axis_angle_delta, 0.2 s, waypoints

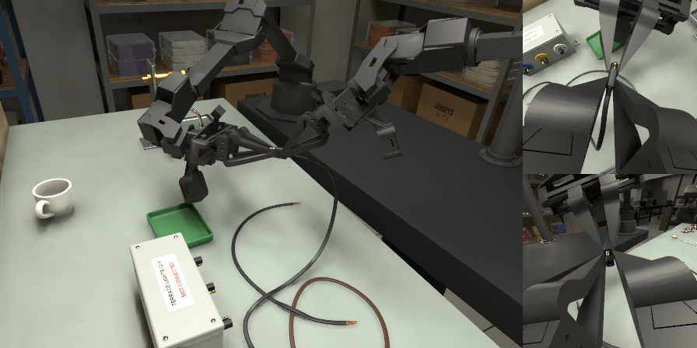R 396 -51 966, -70 71 -6, 69 69 21, 10. L 371 -30 974, 59 -30 -75, -66 -71 -25, 8. Camera 681 414 1256, -43 -74 -52, -87 49 3

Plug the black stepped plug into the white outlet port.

right rotation: -0.33 -0.88 0.33 0.1; gripper: 2.4
left gripper: 0.0
